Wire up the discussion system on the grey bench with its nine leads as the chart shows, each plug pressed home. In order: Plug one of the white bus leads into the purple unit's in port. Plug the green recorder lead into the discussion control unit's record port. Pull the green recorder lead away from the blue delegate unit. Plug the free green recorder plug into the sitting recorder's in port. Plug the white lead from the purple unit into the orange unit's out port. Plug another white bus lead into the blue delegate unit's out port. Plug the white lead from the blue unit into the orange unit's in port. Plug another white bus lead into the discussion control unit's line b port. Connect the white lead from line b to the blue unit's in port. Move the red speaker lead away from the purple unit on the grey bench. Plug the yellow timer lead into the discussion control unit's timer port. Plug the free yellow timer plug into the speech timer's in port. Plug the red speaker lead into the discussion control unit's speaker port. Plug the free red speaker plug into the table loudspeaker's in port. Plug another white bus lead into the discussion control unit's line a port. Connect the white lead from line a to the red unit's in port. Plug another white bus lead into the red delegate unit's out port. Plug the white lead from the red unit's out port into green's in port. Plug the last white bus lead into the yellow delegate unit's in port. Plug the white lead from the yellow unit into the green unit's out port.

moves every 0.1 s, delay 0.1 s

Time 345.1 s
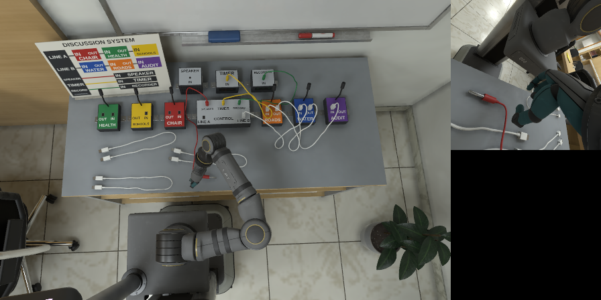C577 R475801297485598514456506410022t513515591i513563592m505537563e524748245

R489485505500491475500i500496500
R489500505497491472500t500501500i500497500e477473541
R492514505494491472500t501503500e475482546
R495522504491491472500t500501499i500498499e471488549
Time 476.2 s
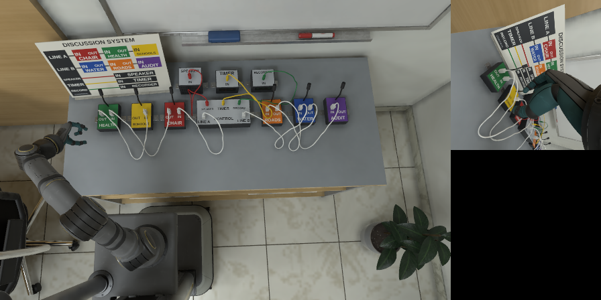C577 R377774327549587505499495600021t512516604i512563605m505536562e415702254

hold
hold
hold
hold
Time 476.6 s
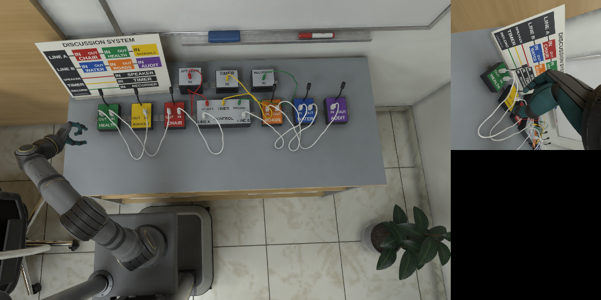C577 R377774327549587505499495600021t512516604i512563605m505536562e415702254

done
